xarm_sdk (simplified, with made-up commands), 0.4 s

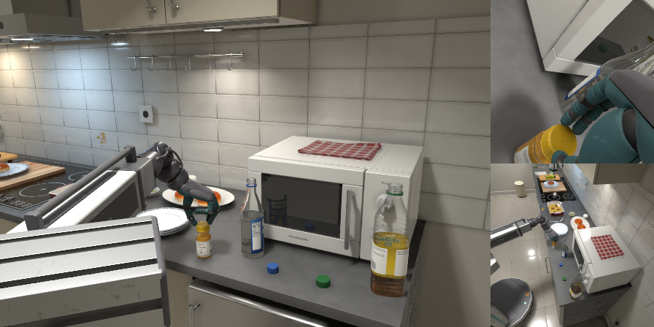R 550 -360 115, 0 -1 -100, 4 -100 1, 27, tips 15 26 122, 24 68 123, 6 68 122, -9 31 79, -18 33 70. Camera -474 -201 565, 93 -26 -27, -28 -96 -2
arm.set_servo_cartesian([550.0, -359.7, 115.2, 179.4, 0.1, 2.3])
arm.set_gripper_position(244)
arm.move_thumb(14.7, 26.4, 121.8)
arm.move_index(23.6, 68.3, 122.6)
arm.move_middle(6.1, 68.1, 122.3)
arm.move_ring(-8.7, 31.3, 78.5)
arm.move_little(-18.4, 32.6, 70.3)

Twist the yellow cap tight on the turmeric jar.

arm.set_servo_cartesian([550.2, -357.9, 100.7, 179.6, 0.1, 2.3])
arm.set_gripper_position(248)
arm.move_thumb(14.7, 26.5, 121.8)
arm.move_index(23.6, 68.6, 122.7)
arm.move_middle(6.1, 68.7, 122.9)
arm.move_ring(-9.0, 31.2, 78.2)
arm.move_little(-17.6, 32.2, 70.4)
